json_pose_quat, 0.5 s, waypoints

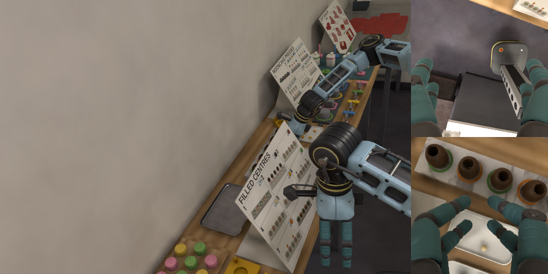R 545 -292 943, 51 3 -86, 6 -100 0, 19, tips 19 -18 131, 19 18 131, -19 18 131, -19 -18 131. L 394 380 1225, 0 0 -100, 0 -100 0, 112, tips 19 66 131, 19 -66 131, -19 -66 131, -19 66 131. Base. Camera 427 865 1823, 30 -77 -56, -95 -23 -19
{"right": {"position": [0.545, -0.292, 0.943], "rotation": [0.007, -0.964, -0.031, -0.264], "gripper": 0.019, "thumb": [0.019, -0.018, 0.131], "index": [0.019, 0.018, 0.131], "middle": [-0.019, 0.018, 0.131], "ring": [-0.019, -0.018, 0.131]}, "left": {"position": [0.394, 0.380, 1.225], "rotation": [0.001, 1.000, 0.000, -0.001], "gripper": 0.112, "thumb": [0.019, 0.066, 0.131], "index": [0.019, -0.066, 0.131], "middle": [-0.019, -0.066, 0.131], "ring": [-0.019, 0.066, 0.131]}, "base": [0.000, 0.000, 0.000]}

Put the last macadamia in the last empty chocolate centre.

{"right": {"position": [0.486, -0.306, 0.913], "rotation": [-0.007, -0.966, 0.021, -0.259]}}
